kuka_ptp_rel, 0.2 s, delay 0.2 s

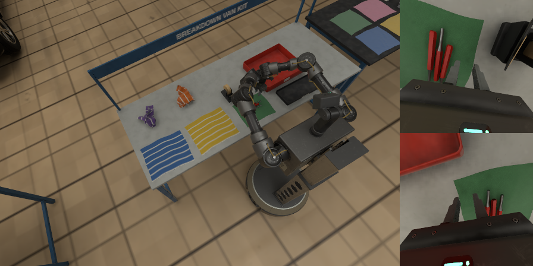R joints 110 4 -121 76 -65 26 73, 594 -86 49, 0 0 -100, -100 1 0, 30. L joints 108 -5 -120 66 -68 29 70, 603 36 49, 0 0 -100, 100 -1 0, 30. Torso joints 604. Base. Camera -134 696 1407, 43 -15 -89, -48 -87 -9

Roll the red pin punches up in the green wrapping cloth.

R: PTP_REL {A1 -1.23, A2 -0.09, A3 -0.31, A4 -0.43, A5 0.58, A6 -0.92, A7 -0.13}
L: PTP_REL {A1 -1.25, A2 0.53, A3 0.43, A4 0.68, A5 0.76, A6 -1.77, A7 0.99}
